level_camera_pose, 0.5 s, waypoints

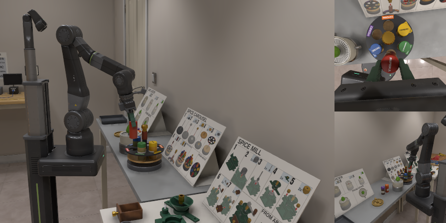R -163 412 1523, 20 98 7, 32 1 -95, 40. Camera 641, 0 22 97, 100 -2 0
R459603631520598507532501405040

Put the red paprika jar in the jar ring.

R459616630520598507532501405030
